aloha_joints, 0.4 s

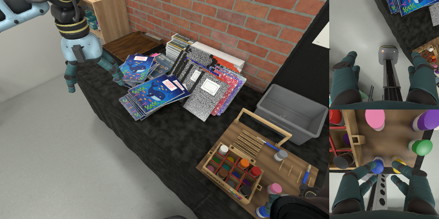R joints -66 16 35 125 -139 70 -55, 104 -432 100, 0 0 -100, -81 -59 0, 31, tips 18 -24 131, 19 24 131, -19 23 131, -19 -24 131. L joints 110 26 -94 82 -72 97 -34, 502 97 486, 0 0 -100, 0 -100 0, 112, tips 19 66 131, 19 -66 131, -19 -66 131, -19 66 131. Torso joints 824. Base. Camera 126 -17 779, 62 -13 -78, -21 -98 0
[1.926, 0.459, -1.644, 1.434, -1.265, 1.700, -0.588, 1.00, 0.019, 0.066, 0.131, 0.019, -0.066, 0.131, -0.019, -0.066, 0.131, -0.019, 0.066, 0.131, -1.145, 0.277, 0.607, 2.173, -2.429, 1.223, -0.953, 0.28, 0.018, -0.024, 0.131, 0.019, 0.024, 0.131, -0.019, 0.023, 0.131, -0.019, -0.024, 0.131, 0.824, 0.000, 0.000, 0.000]

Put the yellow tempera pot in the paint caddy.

[1.926, 0.459, -1.644, 1.432, -1.266, 1.699, -0.589, 1.00, 0.019, 0.066, 0.131, 0.019, -0.066, 0.131, -0.019, -0.066, 0.131, -0.019, 0.066, 0.131, -1.125, 0.145, 0.686, 2.097, -2.420, 1.206, -1.155, 0.28, 0.018, -0.024, 0.131, 0.019, 0.024, 0.131, -0.019, 0.024, 0.131, -0.019, -0.024, 0.131, 0.824, 0.000, 0.000, 0.000]
